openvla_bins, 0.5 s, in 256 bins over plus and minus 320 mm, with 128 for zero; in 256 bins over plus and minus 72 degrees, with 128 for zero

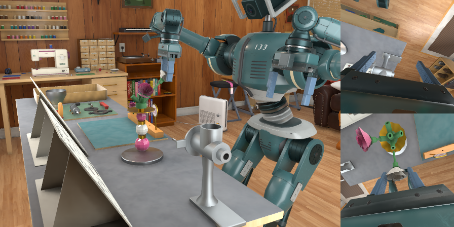R -14 -133 1198, -9 97 21, -34 -23 91, 55. L 320 -45 896, -17 97 14, 51 21 -83, 110. Base. Camera 467, 0 -97 -25

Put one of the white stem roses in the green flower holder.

125 133 128 128 128 128 103 128 128 128 128 128 128 255 128 128 128
